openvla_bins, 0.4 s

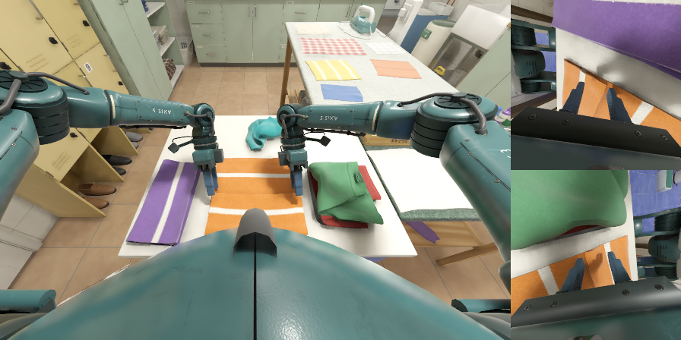R 123 53 556, 13 95 27, 1 28 -96, 43. L -127 54 559, 10 96 27, 0 -28 96, 42. Base. Head 0 52. Camera 1332, 0 -62 -78

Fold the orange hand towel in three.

127 91 139 160 123 140 107 132 95 137 160 131 129 106 128 128 128 128 128
